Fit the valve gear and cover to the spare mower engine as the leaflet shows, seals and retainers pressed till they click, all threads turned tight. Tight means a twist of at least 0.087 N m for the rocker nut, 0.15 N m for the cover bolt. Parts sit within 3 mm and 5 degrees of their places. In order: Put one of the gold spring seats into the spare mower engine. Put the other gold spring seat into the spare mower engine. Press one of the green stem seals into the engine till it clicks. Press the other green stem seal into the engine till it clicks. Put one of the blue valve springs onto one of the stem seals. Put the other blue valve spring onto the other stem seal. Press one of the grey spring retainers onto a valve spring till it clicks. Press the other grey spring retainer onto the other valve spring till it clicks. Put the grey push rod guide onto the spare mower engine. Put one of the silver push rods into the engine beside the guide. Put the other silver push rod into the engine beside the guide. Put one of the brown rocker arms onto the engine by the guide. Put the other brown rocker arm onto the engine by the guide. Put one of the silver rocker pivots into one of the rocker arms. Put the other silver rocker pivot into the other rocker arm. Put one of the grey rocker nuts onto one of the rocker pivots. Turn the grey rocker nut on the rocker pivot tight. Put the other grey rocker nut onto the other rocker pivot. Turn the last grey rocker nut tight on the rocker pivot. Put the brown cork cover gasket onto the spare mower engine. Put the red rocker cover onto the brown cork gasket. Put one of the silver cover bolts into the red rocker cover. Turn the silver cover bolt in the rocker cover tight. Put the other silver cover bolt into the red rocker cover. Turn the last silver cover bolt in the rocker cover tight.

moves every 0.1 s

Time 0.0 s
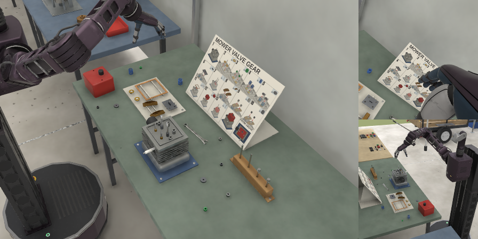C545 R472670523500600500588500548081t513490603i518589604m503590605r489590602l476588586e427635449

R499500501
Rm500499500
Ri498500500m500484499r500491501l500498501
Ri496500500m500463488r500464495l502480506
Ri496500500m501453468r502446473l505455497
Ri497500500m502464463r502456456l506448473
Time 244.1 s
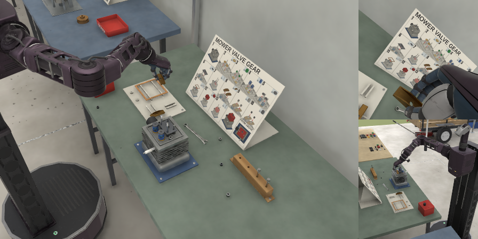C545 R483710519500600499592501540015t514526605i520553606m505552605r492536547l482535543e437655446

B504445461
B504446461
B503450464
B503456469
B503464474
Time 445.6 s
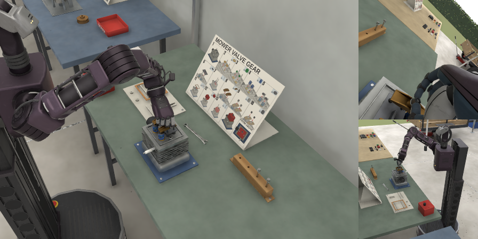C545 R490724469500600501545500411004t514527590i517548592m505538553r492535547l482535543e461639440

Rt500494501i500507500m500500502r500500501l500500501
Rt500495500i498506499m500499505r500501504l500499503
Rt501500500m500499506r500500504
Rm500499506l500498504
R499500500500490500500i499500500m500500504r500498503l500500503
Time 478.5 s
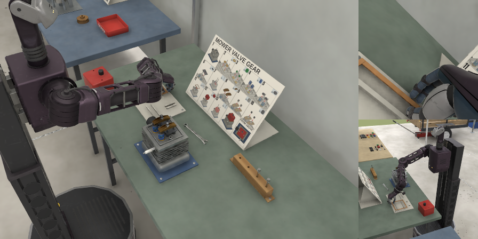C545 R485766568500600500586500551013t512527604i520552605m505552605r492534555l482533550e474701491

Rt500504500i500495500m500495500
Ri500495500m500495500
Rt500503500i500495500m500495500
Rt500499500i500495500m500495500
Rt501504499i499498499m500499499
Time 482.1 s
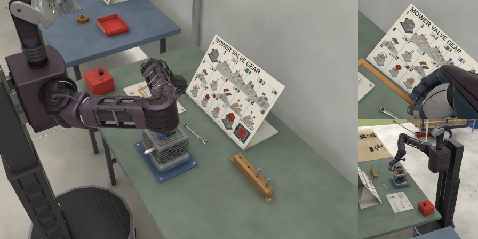C545 R499717502502600509584494554004t512530604i519546605m506546605r492535547l482535543e487664418

R510480447501499500500
R510485447501499500500
R510492448501499500500
R508501455501499500500
R505510467501499500500
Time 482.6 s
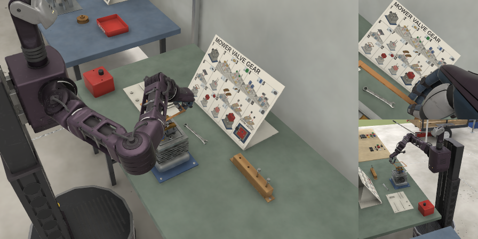C545 R504711477502599512583492556004t512530604i520546606m506547605r491536547l482535543e473672391

R503515481
R501516491
R500512497
hold
R500501501
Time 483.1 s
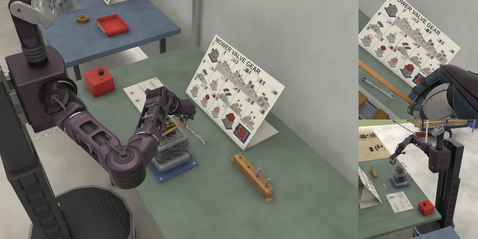C545 R505717471502599512582491556004t512530604i520546606m506547605r491536547l482535543e468677386

hold
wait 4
R500500502
hold
hold
hold
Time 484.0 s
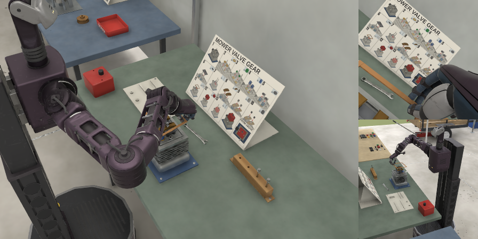C545 R505717471502599512582491556004t512530604i520546606m506547605r491536547l482535543e468676387

R502513500501501499500
R504525500502501498500t502509497
R503529500502501498500
R501523501502501498500
R499517501502501498500
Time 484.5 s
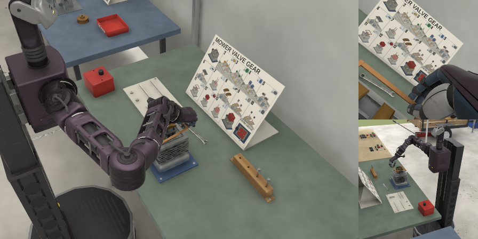C545 R507727471504599515583488555004t513531604i520546606m506547605r491536547l482535543e468679387

R499512500502501498500
R499508500501501498500
R499506501
hold
R500501501
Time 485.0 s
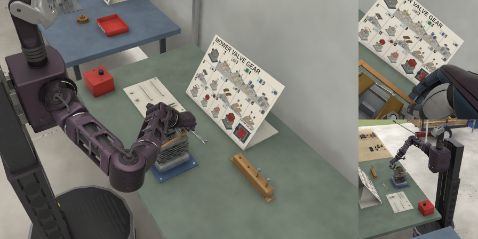C545 R506731471507598516583485553004t513531604i520546606m506547605r491536547l482535543e468680386

hold
hold
hold
R499503501
R498507500500499499500
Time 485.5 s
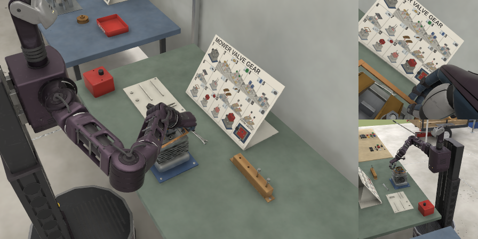C545 R507732471507598516583485553004t513531604i520546606m506547605r491536547l482535543e468680386

R498508500500498499500
R498506500
R499504501
hold
R500502501
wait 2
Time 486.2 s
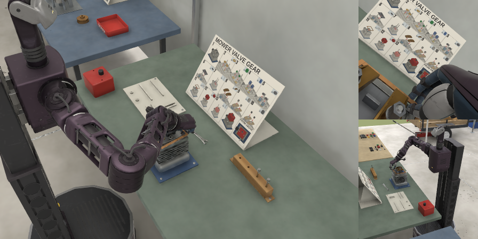C545 R506734471508598517582484555004t513531604i520547606m506547605r491536547l482535543e468681386

Rt500504499i499498499m499497499
Rt499500500i500499500m500499500
Rt500498500i500502500m500502500
Rt500495500i500504500m501504500
Rt500493500i500507499m500506499r500500501l500500501
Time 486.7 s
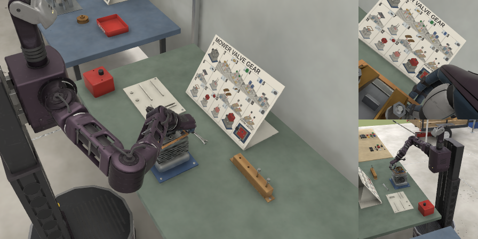C545 R506734471508598517582484555007t513530604i521549606m506549606r491536547l482535543e468681386

Rt500492500m500505499r500498505l500499503
R499502501t500491502i500503500m499503500r500499504l500499502
Rt499490502r500498504l501498504
R499500501t499490502i499499500r500499504l500500503
R499499500500499500500r500499504
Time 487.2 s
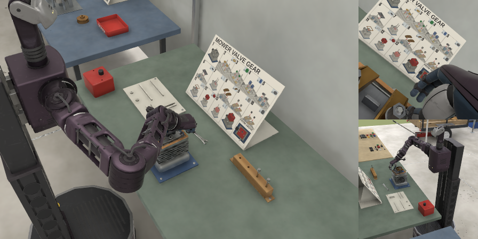C545 R506734471508598517582484555016t513526604i520554605m505554605r491533553l482533548e468681386

R499496500t499490502r500501503l500500501
R499493500r500500501l501500501
R505495501495502502500r500500501
R516501500486506507500t501505500e521486522
R520506501484507508500t501507499l500500501
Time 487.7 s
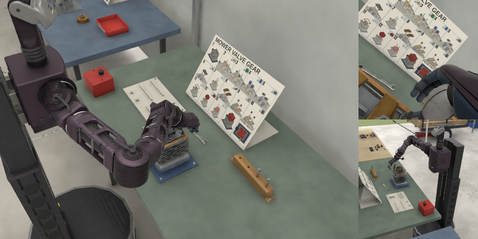C545 R510733470502600506585495553022t512520605i520554605m505554605r491534555l482534549e471679389

R513508501489504505500
R503509501l500499501
R498506499
R497505499t500501500
R497504499
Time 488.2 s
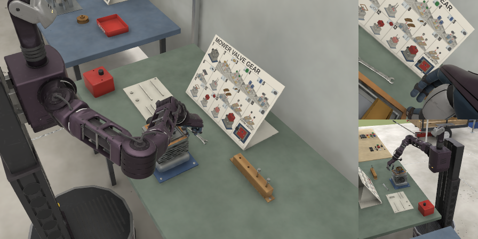C545 R511735470500600500586500551015t513526604i520554605m505554605r491533556l482533550e475677394

R497504499
R496504499
R496504499t500496502
hold
Rt500493502
R497504502t500491502
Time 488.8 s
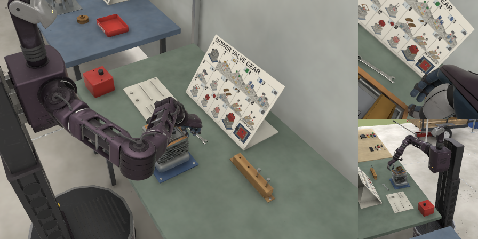C545 R510735469500600500586500551011t513531603i520554605m505554605r491533556l482533550e475677393

R497504504t500490502
R496504505t500489502
R496504504t502488503
Rt504488503
Rt505487503
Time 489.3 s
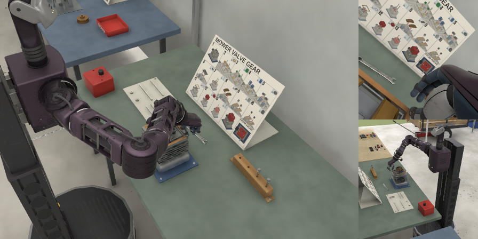C545 R510735471500600500586500551013t509529604i520554605m505554605r491533556l482533550e475677394

Rt506487503
Rt507487502
Rt508486502
hold
Rt508487502
R497504501t508487502
R497503501t508488502
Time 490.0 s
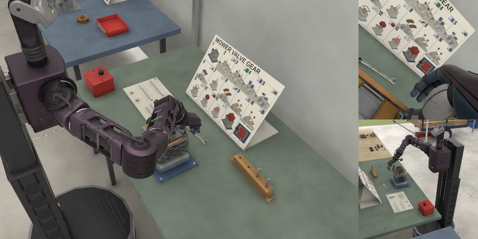C545 R510735471500600500586500551018t513524604i520554605m505554605r491533556l482533550e475677394

R497501501
R497499500501498500500
R496495500501489500500t505492501
R494491499500479500500t504493501
R494488499500473499500t503497500
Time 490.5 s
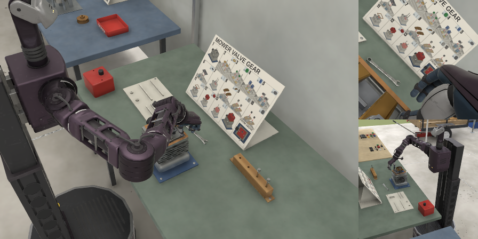C545 R509733470500600499575501566026t518515606i520554605m505554605r491533556l482533550e473677392

R496487499500471500500t497505499
R497487499501471500500t495509499
R497488499500471500500
R496488499500472500500t497506499
R496488500500473500500
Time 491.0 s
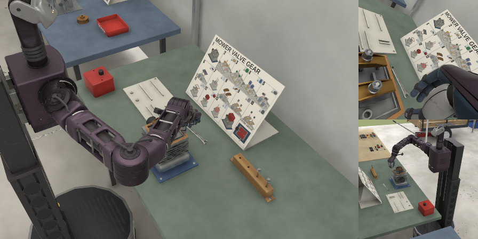C545 R507727470500600500536500593018t513524605i520554605m505554605r491533556l482533550e470677389

R497492500500482500500
R499497501500491500500
hold
hold
R499500500
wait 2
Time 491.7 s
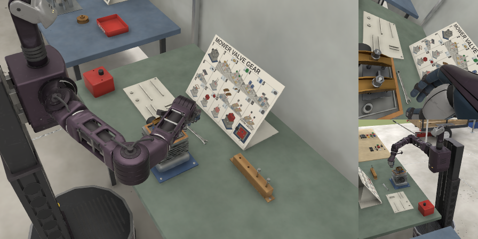C545 R507725469500600500524500597016t512525604i520554605m505554605r491533556l482533550e471676389

R500502502500506500500
R503505504500517500500
R505508506500525499500e501498502
R506509507500529499500e504495505
R506509507500529499500e506497506
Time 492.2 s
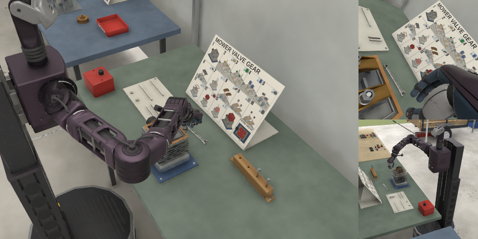C545 R509728471500600500551500586016t512525604i520554605m505554605r491533556l482533550e472676390

R506509507500529500500e509497510
R506510506500529500500
R506509506500529500500
R504510505501524500500
R502510504500513500500
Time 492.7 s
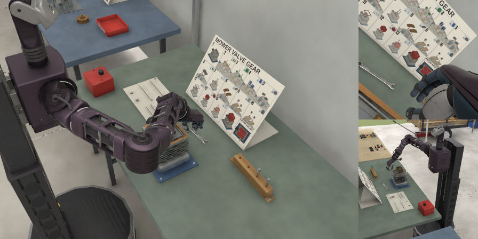C545 R512733474500600500585500552016t512525604i520554605m505554605r491533556l482533550e477675396

R500509502
R500506500
R498504499
R496502499
R495501499
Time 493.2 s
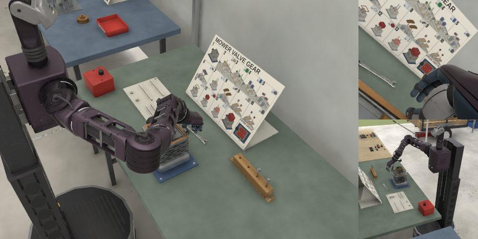C545 R512736474500600500586500551016t512525604i520554605m505554605r491533556l482533550e478675397

R495500499
R496499499
R496499499t500498501
R497499499
Rt500496501
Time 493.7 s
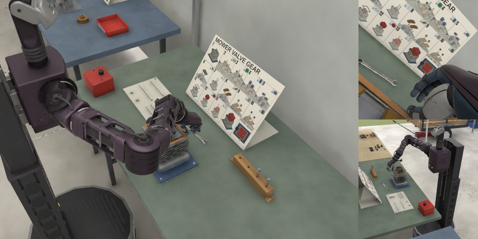C545 R510736473500600500586500551013t513529604i520554605m505554605r491533556l482533550e477676396

R500498499t500494501
R503495498t500494501
R504494493
R501496485t500498500
R496500483t500501500
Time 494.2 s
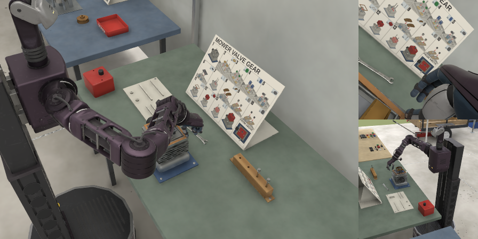C545 R511734469500600500586500551019t512523605i520554605m505554605r491533556l482533550e475676393

R492504487t500502500
R492506494
R494504500
R496501504
R497500505
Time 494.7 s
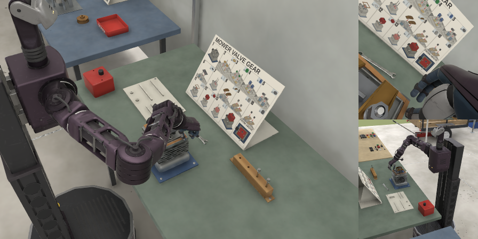C545 R509736467500600500586500551017t513525605i520554605m505554605r491533556l482533550e472678390

R497500505
R497500505
hold
Rt503500500
Rt505501500
Rt505501499
Rt506501499
hold
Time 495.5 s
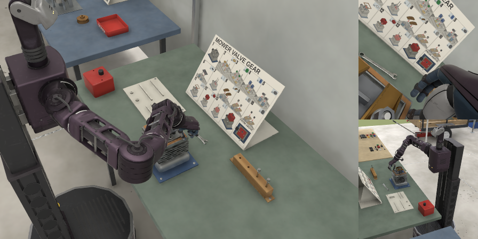C545 R508736468500600499586500551017t509525604i520554605m505554605r491533556l482533550e473678391

Rt507501500
hold
R498498502t508502500
R498496503
R498495503t509502500
R498493503501499500500
R498492502500490500500t503501501
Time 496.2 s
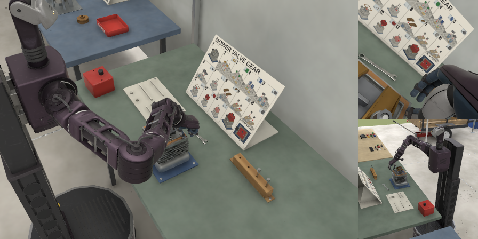C545 R508734468500600500585500552016t516526604i520554605m505554605r491533556l482533550e473677391

R497489503500479500500
R498488502500473500500t497499500
R499487502500471500500t496499500
R498488502500471500500
R498488503500471500500
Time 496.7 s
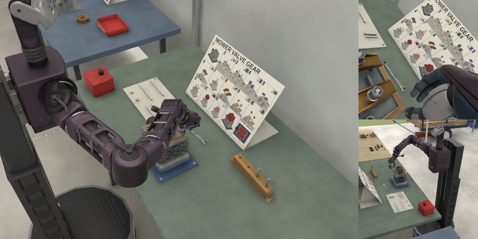C545 R507729469500600500554500584017t513525605i520554605m505554605r491533556l482533550e470677388

R498488503500471500500t499500500
R498488503500472500500e503493504
R498492502501481500500
hold
hold
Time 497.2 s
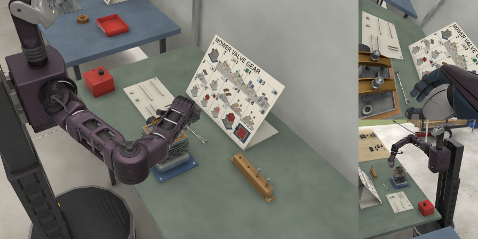C545 R507725470500600501525499597017t513525605i520554605m505554605r491533556l482533550e471676389

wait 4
R499500500499500500500
hold
hold
R499500501
hold
R498498501t500494500i500506500m500505500
R496491503500499500500t500489500i500511500m500511500
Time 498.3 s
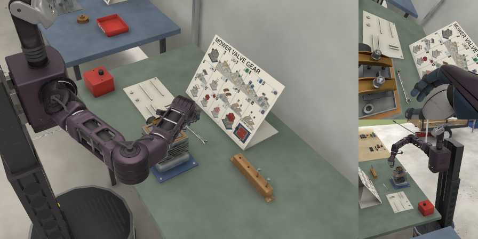C545 R507725469500600500525500597022t513522605i520556605m505557605r491533556l482533550e471676389

R493483508500498499500
R485478519500494500500m500506500
R476477529500489500500
R469482538500485500500
R464489544500484500500e519481527
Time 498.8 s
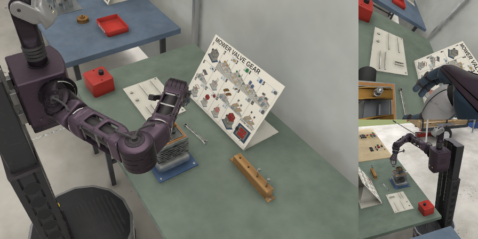C545 R498716479500600500512500599038t513514605i520565605m505565605r491533556l482533550e475671394

R462496546500484500500
R462499546500483500500
R462501546500483500500
R461503546500483500500e520487546
R461504547500483500500e518488550
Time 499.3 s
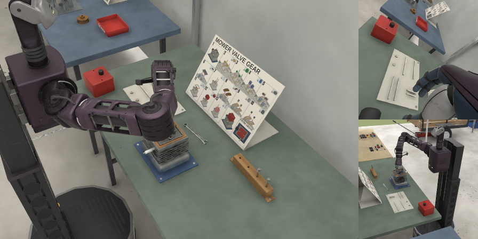C545 R478716504501600499481501598038t513514605i520565605m505565605r491533556l482533550e485663414

R461506546501483500500e515491553
R463507546501483501500e512494555
R463508545501483500500e509497556
R463508545500484500500
R462509545500486500500
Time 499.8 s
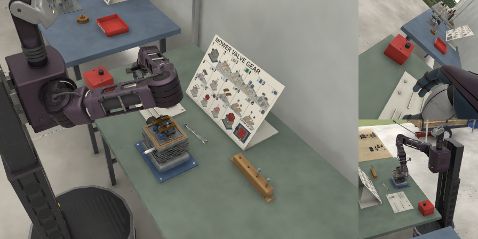C545 R460719526501600499454501589038t513514605i520565605m505565605r491533556l482533550e491660442

R462510545501491500500
R463511545501495500500e491499558
R462512545e486497558
R463512545e482499556
R463513545e479503554
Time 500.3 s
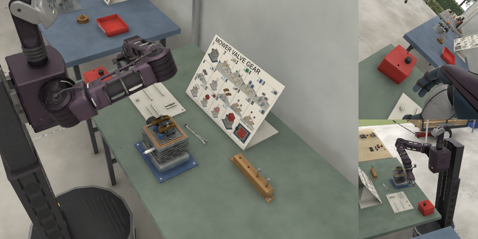C545 R443725545500600499448501586038t513514605i520565605m505565605r491533556l482533550e486660471

R463513545e476505552
R463514545e474510550
R464515545e475524546
R465516544e477538540
R467517542e476545535
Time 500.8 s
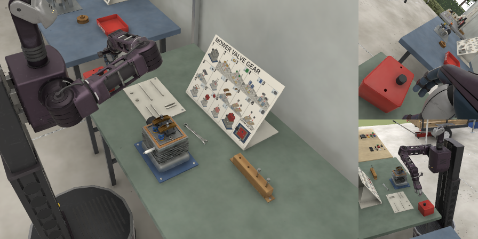C545 R425732567500600499448501585038t513514605i520565605m505565605r491533556l482533550e473669494

R471516536e476546530
R477514529
R484513521e482533514
R490512514e486529510
R496507507e493519504
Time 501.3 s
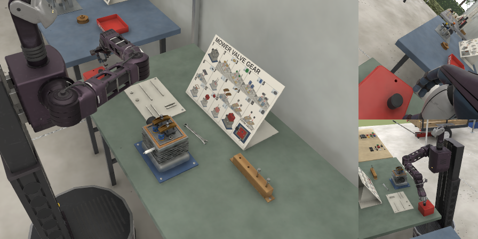C545 R414739581500600499448501586038t513514605i520565605m505565605r491533556l482533550e463687505

R499502502
hold
hold
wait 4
R500500499
hold
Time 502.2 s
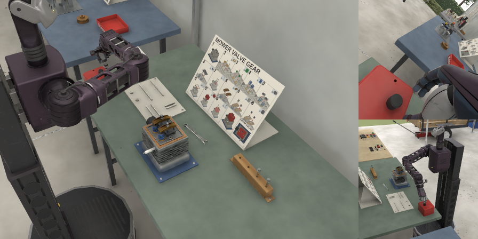C545 R414739581500600500449500586038t513514605i520565605m505565605r491533556l482533550e462689505

hold
hold
R494505497e498509501
R488511495e497518499
R487516495e496524498
R491517497e495525498
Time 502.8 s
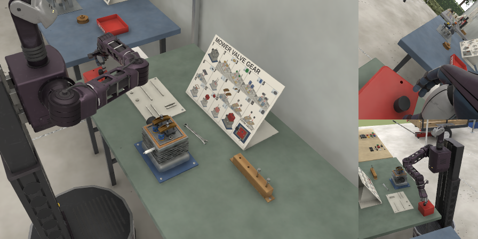C545 R411743579500600500449500586038t513514605i520565605m505565605r491533556l482533550e461694505

R495515498e496522497
R497513499e496518497
R499509499501500500500e497514498
R499507500e498511497
R500505499e499508498
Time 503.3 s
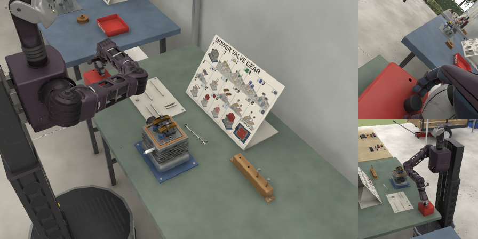C545 R410749579500600500449500586038t513514605i520565605m505565605r491533556l482533550e460703504

hold
R499502500
R499501500
Rt500506500i500495500m500495500
Rt500506500
Ri500495500m500495500
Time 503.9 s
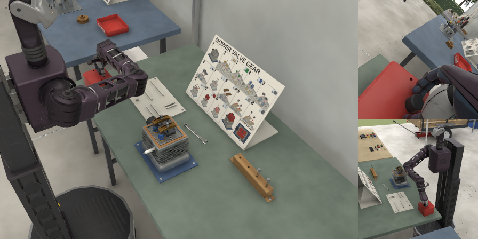C545 R410749579500600500449500586035t512515605i520562605m505562605r491533556l482533550e459704504

Rt500506500i500495500m500495500
Ri500495500m500495500
Rt500506500i500495500m500495500
Rt500507500i500495500m500495500
Ri500499500m500495500
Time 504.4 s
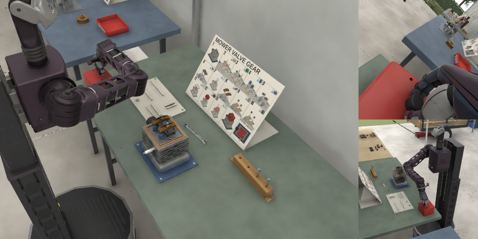C545 R410749579500600500449500586022t512521605i520555606m505555606r491533556l482533550e459704504

Rt500507500m500500499
Rt501507498i500497499m500497499
Rt501516495i499492498m500493497r500501498l500500499
Rt502523491i498487496m500488495r500500497l501500498
R499500500t503525490i498486495m499487494
R499498500r500500498l501501498
R500496500i498487496r500500498l501500498
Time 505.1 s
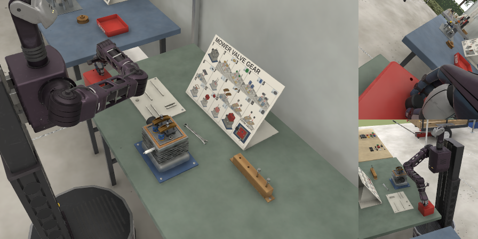C545 R410749579500600500449500586017t513524604i520553605m504553605r492534553l482533548e459704504

R500493500t502524491m500488495r500500498
R499490500r500500498l500500498
R499487499
R499487499i498487495r500500498l500500498
hold
